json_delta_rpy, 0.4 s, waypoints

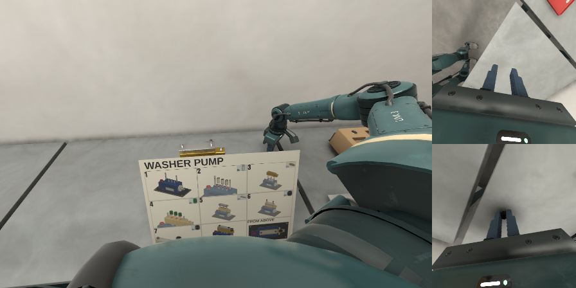R 432 -521 19, -1 0 -100, -32 95 0, 12. L 469 372 270, 0 1 -100, 100 0 0, 28. Base. Head -30 45. Camera 100 -40 588, 61 -35 -71, -50 -87 0

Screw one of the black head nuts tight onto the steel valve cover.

{"right": {"position": {"x": 4.2, "y": 28.2, "z": 55.2}, "rotation": {"roll": 0.3, "pitch": -0.4, "yaw": 21.2}, "grip": 0.00}, "left": {"position": {"x": -0.2, "y": 0.1, "z": 0.1}}, "base": {"forward": -0.2, "left": -0.1, "turn_left": 0.0}}
